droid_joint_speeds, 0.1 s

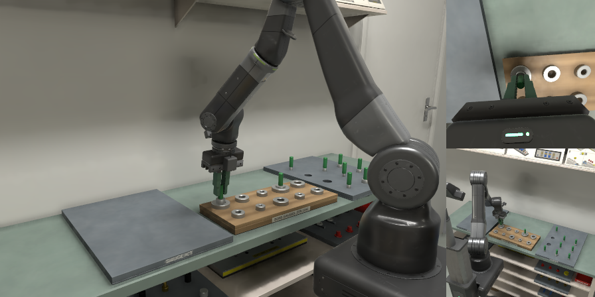R joints -18 38 100 -6 35 28, 525 71 74, 14 -1 -99, -9 -100 0, 14. Torso joints 501. Base. Camera -213 694 420, 74 -64 -23, -65 -76 0

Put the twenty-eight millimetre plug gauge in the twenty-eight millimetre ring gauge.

[-0.01, 0.05, 0.01, -0.01, -0.06, 0.02, 1.00, 0.000, 0.000, 0.000, 0.00]
